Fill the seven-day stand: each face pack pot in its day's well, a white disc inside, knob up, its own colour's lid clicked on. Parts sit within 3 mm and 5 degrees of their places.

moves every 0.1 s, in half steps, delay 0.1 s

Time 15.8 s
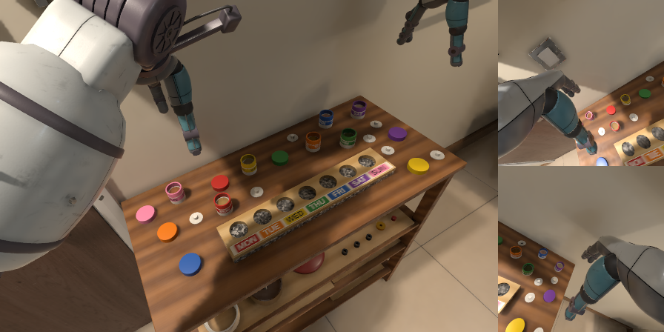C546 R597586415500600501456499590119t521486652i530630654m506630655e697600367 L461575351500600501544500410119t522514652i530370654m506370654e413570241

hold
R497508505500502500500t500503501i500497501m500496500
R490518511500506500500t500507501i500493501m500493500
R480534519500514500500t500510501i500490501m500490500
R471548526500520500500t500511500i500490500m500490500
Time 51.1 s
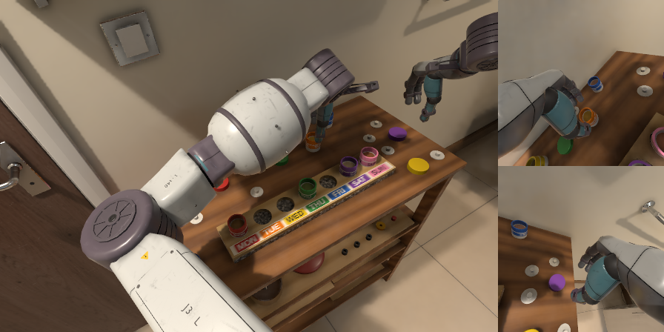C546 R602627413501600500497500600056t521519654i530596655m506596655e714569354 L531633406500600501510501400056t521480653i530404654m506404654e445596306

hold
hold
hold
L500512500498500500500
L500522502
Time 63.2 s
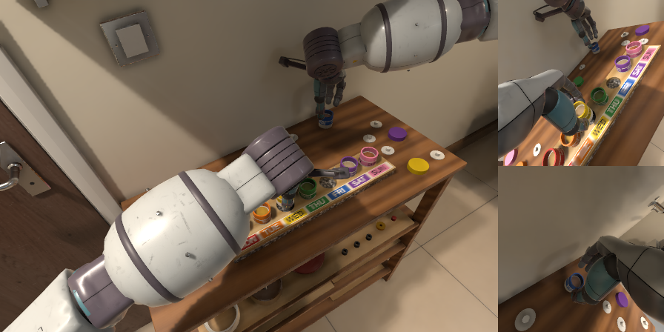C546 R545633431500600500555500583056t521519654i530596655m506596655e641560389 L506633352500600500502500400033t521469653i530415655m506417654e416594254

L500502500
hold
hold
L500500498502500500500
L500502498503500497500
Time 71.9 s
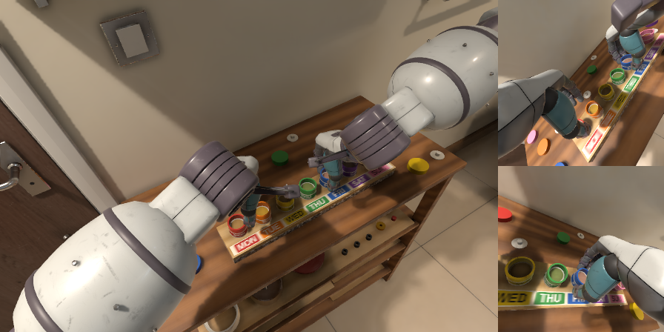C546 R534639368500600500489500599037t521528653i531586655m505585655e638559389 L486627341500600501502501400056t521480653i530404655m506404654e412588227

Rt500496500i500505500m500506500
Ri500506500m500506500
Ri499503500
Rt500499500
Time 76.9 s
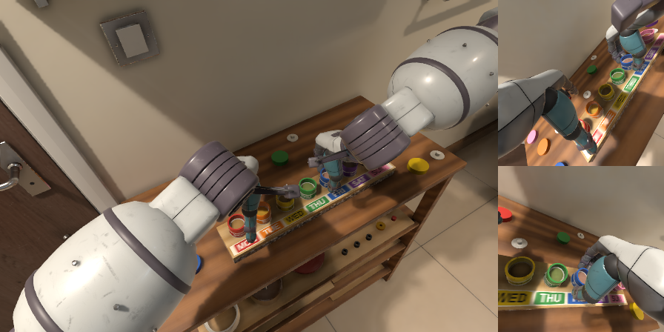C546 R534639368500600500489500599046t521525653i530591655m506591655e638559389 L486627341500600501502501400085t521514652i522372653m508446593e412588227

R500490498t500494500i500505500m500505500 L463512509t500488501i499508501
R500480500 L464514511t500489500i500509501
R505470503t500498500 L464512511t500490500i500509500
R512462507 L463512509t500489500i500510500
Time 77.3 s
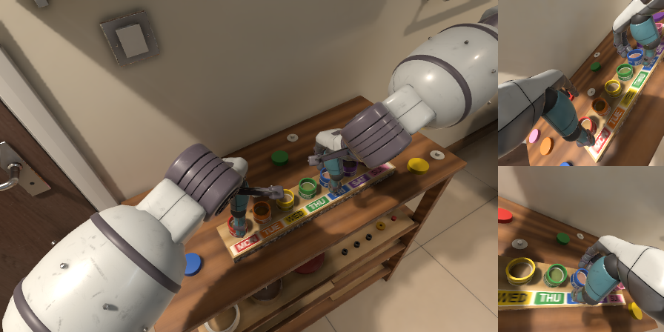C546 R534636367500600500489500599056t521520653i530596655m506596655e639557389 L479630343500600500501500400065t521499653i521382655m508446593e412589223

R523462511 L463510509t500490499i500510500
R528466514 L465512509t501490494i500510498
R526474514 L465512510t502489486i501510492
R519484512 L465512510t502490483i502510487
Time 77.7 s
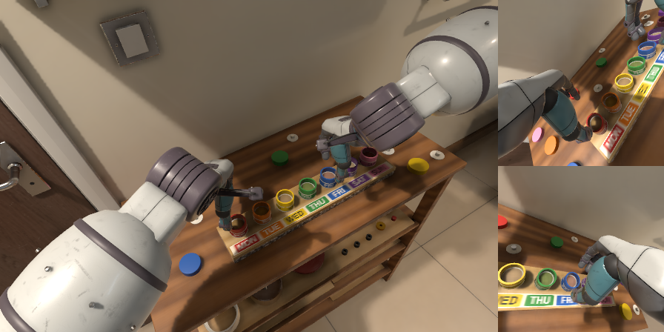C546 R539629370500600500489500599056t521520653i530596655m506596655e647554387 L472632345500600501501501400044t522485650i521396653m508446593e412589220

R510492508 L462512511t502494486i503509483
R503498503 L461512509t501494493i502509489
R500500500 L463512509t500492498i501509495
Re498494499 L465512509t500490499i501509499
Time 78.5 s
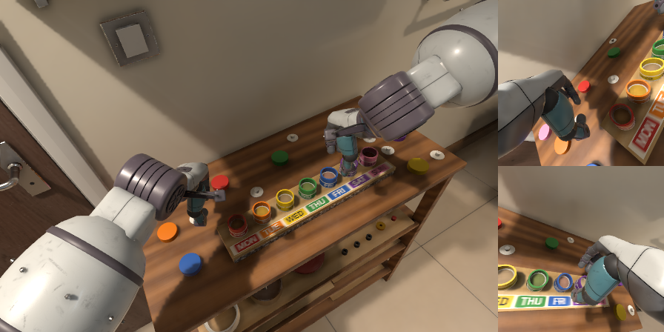C546 R541627371500600500489500599056t521520653i530596655m506596655e649553387 L457637349500600500501500400013t524466633i526419636m508446593e413590217

L463516509t500499498i501507497m500500497e501504496
L467518508t500501500i500501500m501500500e501504496
L477520506t500497501m500500501e500500498
L486518503t500497501e500500500
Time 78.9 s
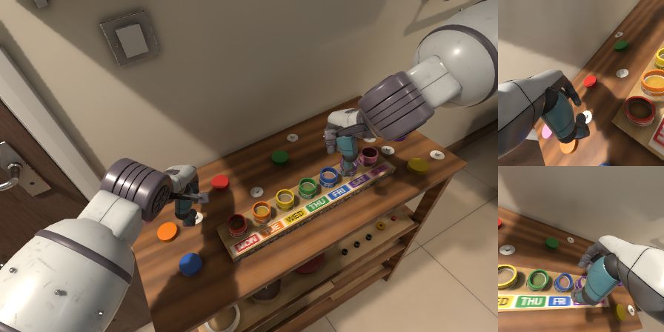C546 R541627371500600500489500599056t521520653i530596655m506596655e649553387 L450641351500600500502500400010t524465633i527424634m509446592e413590216

L494514501t500498499i500502499
L500508500t500493497i501507497m500500497
L502506500t500498500i500499500m500500499
Lm500500501
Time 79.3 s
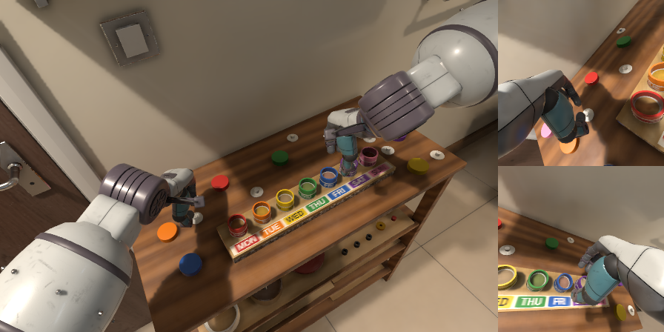C546 R541627371500600500489500599056t521520653i530596655m506596655e649553387 L449643351500600501502501400004t524460632i527427633m508446591e413591216

L500502500i499496502
Lm500500501
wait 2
Rt500499500i500502500m500499499
Rt500492501i498510501m500487494
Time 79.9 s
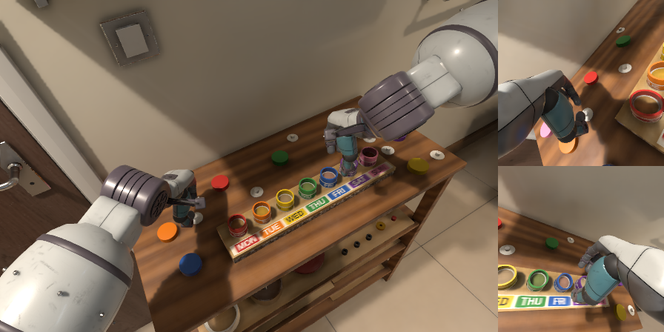C546 R541627371500600500489500599056t521519653i530596655m506596655e649553387 L449643351500600501502501400007t524461633i526422635m508446593e413591216

Rt500480501i495521501m501469475
Rt501476500i493528498m502462452
Rt500477498i494518498m501476454
Rt500485497i496512497m501490471
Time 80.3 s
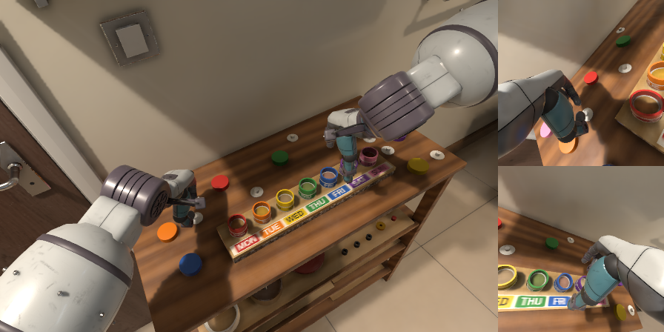C546 R541627371500600500489500599076t521494654i523625654m508556608e649553387 L449643351500600501502501400007t524461633i526422635m508446593e413591216

Rt500492498m501499487
Ri500502499m501499493
Rm500500495
hold
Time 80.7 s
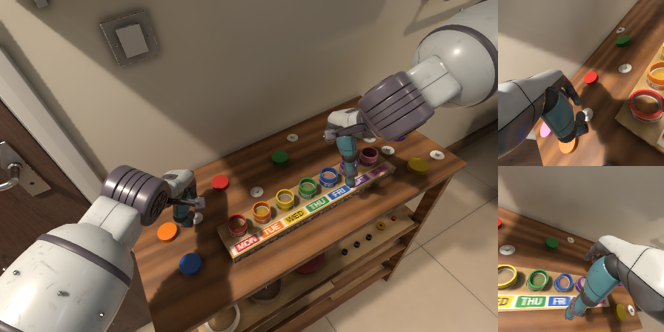C546 R541627371500600500489500599085t521486652i522629653m509554594e649553387 L449643351500600501502501400007t524461633i526422635m508446593e413591216

Rm500500499
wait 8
R500486500t500508502i500491502 L500506500
R503472503t500512502i500487502 L500514500
R509466512t500514501i500486501 L500522500
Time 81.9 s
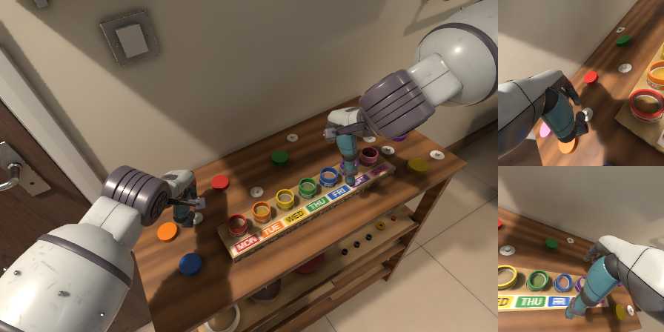C546 R541624371500600500489500599074t522493653i522621654m509554593e649552386 L449645351500600501502501400007t524461633i526422635m508446593e413591216

R518470522t500512500i500489500 L500524500
R524480531t500510500i500490500 L500522502
R530492538500502500500t500510500i500490497 L500516502t500498500i500502500
R536500545t500509497i500489491e554506487 L500510500t500495500i501505500
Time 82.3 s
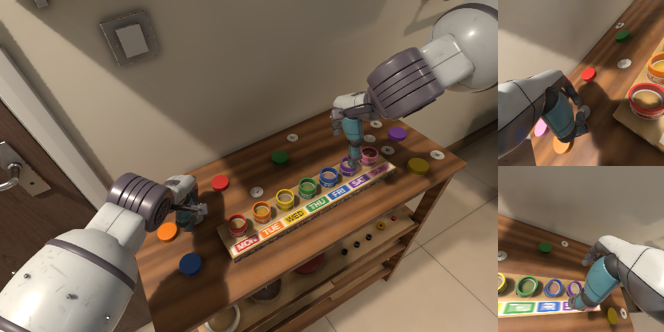C546 R545620377500600500489500599052t522508653i522606654m509554593e657552384 L449649352500600501502501400006t524461633i526423635m508446593e413593216

R544502553500502500500t501510490i502490486e559508481 Li501505500
R551502564500502500500t502510484i503491484e571514479 L500502500i501505500
R559506572500504500500t502508484i502492490e574520476 Lt500497500i501505500
R560506576t501507490i501491496 Li500505500
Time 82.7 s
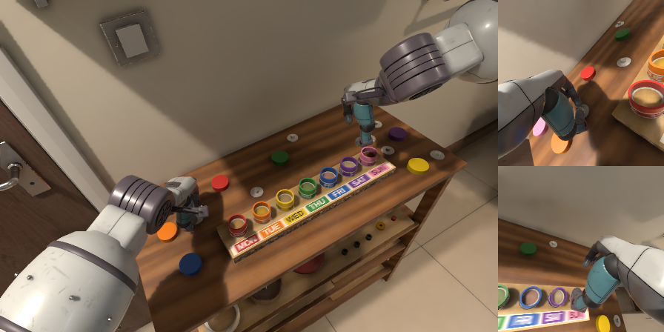C546 R555621390500600500491500600031t524521638i525591636m509554593e671554380 L448650351500600501502501400000t524456633i527429636m508446593e413593216

R560506576500504500500t500507495i501490499 L500500500t500502500i500501500
R560506576t500509498i501490500 Lt500499499i500502498m500500499
R562506576502504500500t500509499i501495500 L500500500t500498498i500503497m500500496
R562506576502504500500i500496500e555518472 L500498500i500502499
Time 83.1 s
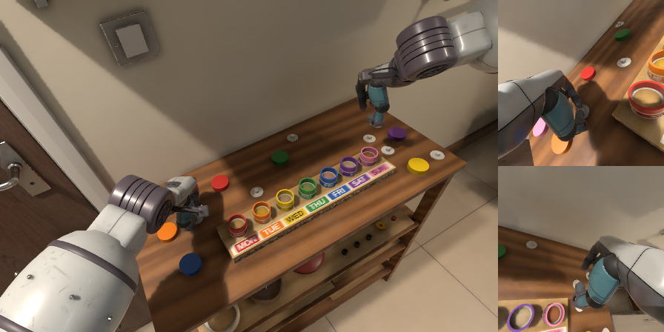C546 R567622406500600499493501600016t524531633i526580635m509554593e684560375 L448650351500600501502501400000t524456633i527431635m508446591e413593216

R560506576t500507500e547514474 L500494500t500496498i500503499m500500496
R557512575500504500500t500497500e545512475 L502486500m500500496
R556522569t501499499i501496499m500500497 L505478497t501497499m500500496
R547550557502504500500t500499500i500499500m500500501 L516470490i501502499m500500496
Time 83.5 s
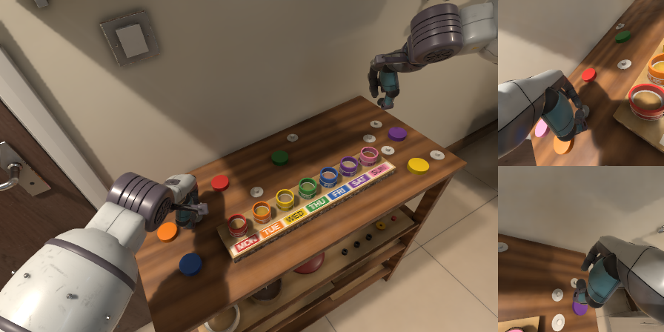C546 R580625421501600499496501600012t524533633i526578635m509554592e693563370 L449648351500600501502501400000t524456633i527431635m509445586e413593215

R533562541t500503500m500500501 L530450487500502500500i500502499
R519574520t500504501 L554448475498506500500
R508566506500502500500t500501500i500499500 L572448466498508500500e500482498
R500550498t500502499i500497499m500500498 L583454459500508500500t500497499e499478494
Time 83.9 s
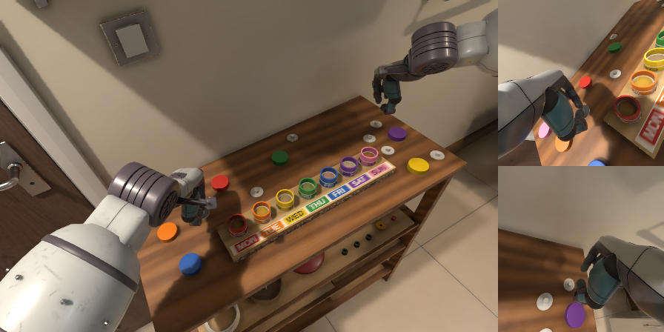C546 R584638427501600499497501600009t524537633i526577635m509554593e695568370 L459637346499600500499500400000t524456633i527431635m509445584e413590214

R498532499t500502500i500501500m499500500 L583460459500508498500i500503499m500500499
R500520498m500500501 L573470464498508499500t500496499m500499497
R498508500502500501500m500500501 L559478471i501504498
L538496480t501495498i501505498m500499497
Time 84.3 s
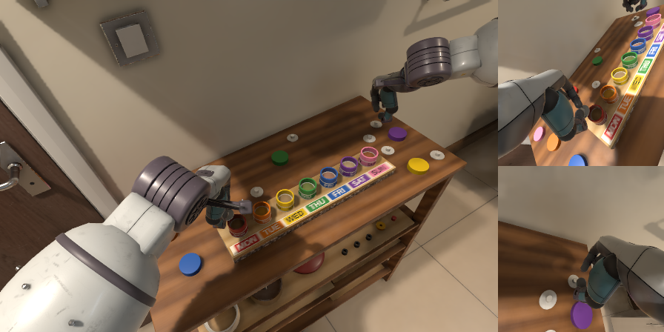C546 R584643427500600500497500600007t525539633i526578635m508554593e695570370 L474630339499600501494500400000t524456633i527431636m509445581e413587215

L520508491500502498500i501505497
R500500500 L507512496t501494497i501506497
L502510500t501496498i501504498m500500499
Lt500497499i500503499m500500501
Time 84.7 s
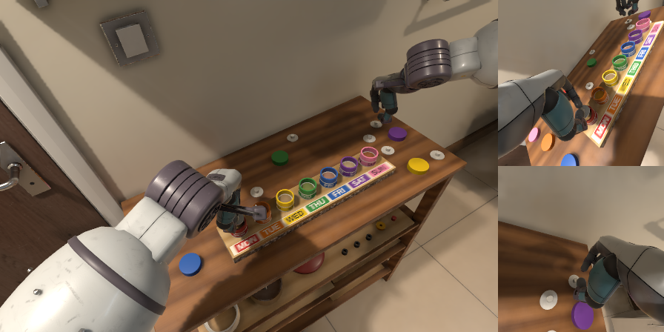C546 R584643427500600500497500600007t525539633i526578635m508554593e695570370 L477632338500600500493500400000t524456633i527431636m509444579e413588215

Lm500501502
L500500500m500501503
Lm500501503
hold
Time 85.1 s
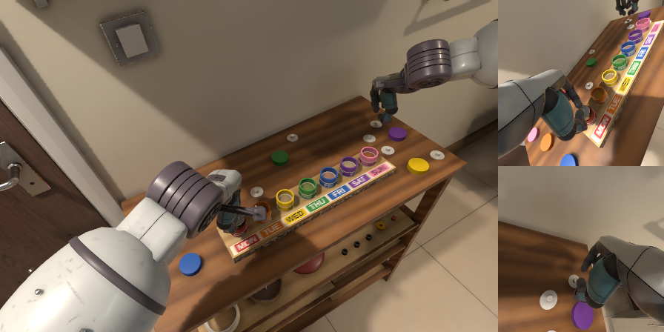C546 R584643427500600500497500600007t525539633i526578635m508554593e695570370 L477632338500600500493500400000t524456633i527431636m509445582e413588215

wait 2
L499502502
L497506503
L499508502
L500510500
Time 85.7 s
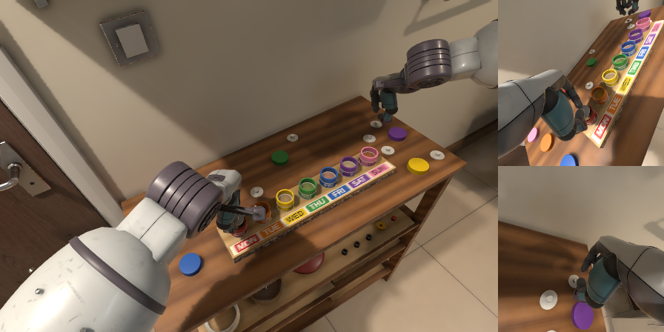C546 R584643427500600500497500600007t525539633i526578635m508554593e695570370 L477633338500600500493500400000t524456633i527431636m509446583e413588215

L500510500
L500510498
L500510500
L500512500
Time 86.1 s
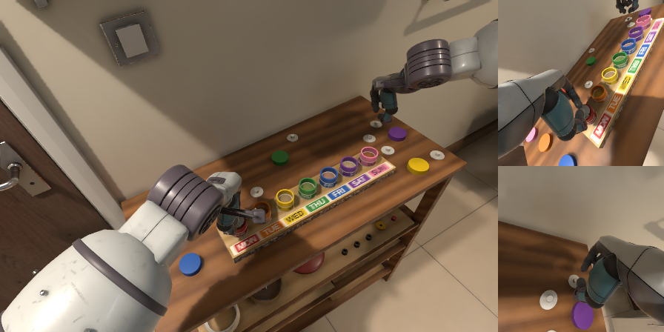C546 R584643427500600500497500600007t525539633i526578635m508554593e695570370 L477635338500600500493500400000t524456633i527431636m509446583e413589215

L500512500
Lt500498499i500501499
Lt500501500i500501500
Li500499500
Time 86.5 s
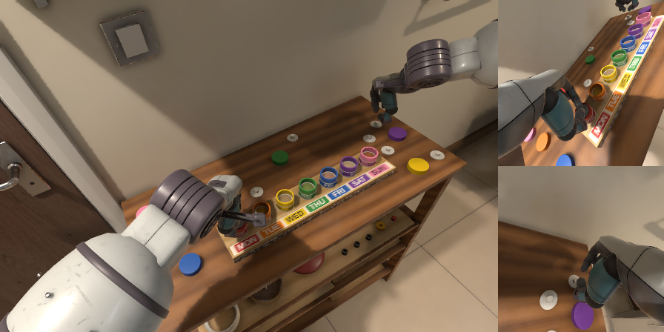C546 R584643427500600500497500600007t525539633i526578635m508554593e695570370 L477637338500600500493500400000t524456633i527431636m509446583e413590214

hold
Lt500502500i499496500m500500502
Lt500503500i499495500
hold
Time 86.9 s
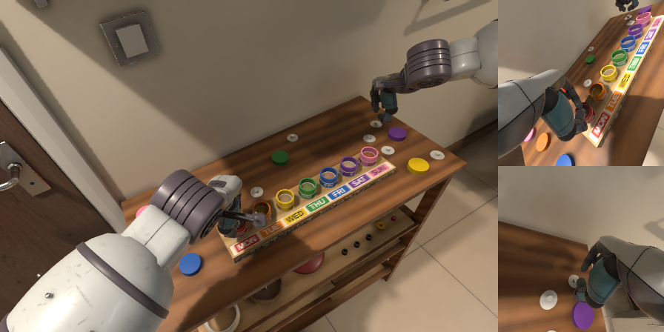C546 R584643427500600500497500600007t525539633i526578635m508554593e695570370 L477637338500600500493500400000t524457633i527429636m509446584e413590214

Lt500501500i500497500m500500501
Li500498500
R500506500 L500496500t500502500i499496500m500500503
R498514499 L500492500m500500505
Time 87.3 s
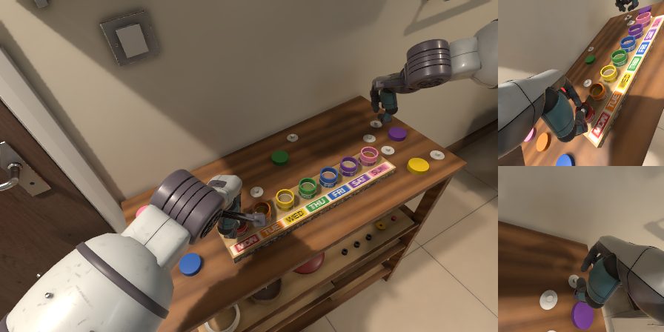C546 R584643427500600500497500600007t525539633i526578635m508554593e695570370 L477636338500600500493500400004t524459633i526424636m509446586e413590214

R498522499 L500482500i500498500m500500505
R500526500e497504503 L500474502m500500504
R502524500e500500500 L507474519
R500518500t500502500i500499500 L516482539500504500500m500500502e498500552
